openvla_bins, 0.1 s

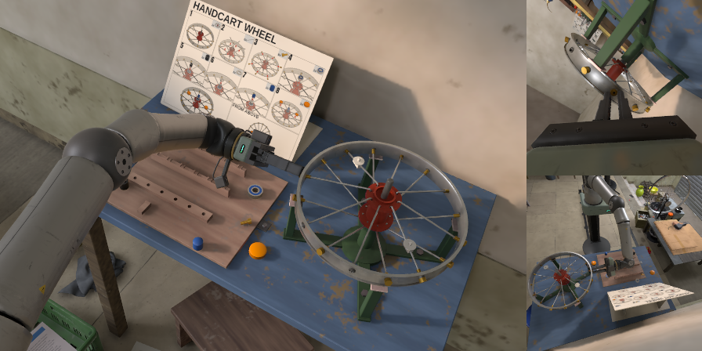R 69 -12 1063, 89 38 -25, 27 1 96, 12. Camera 916, 9 -66 -75

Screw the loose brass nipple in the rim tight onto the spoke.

128 128 128 129 129 128 23
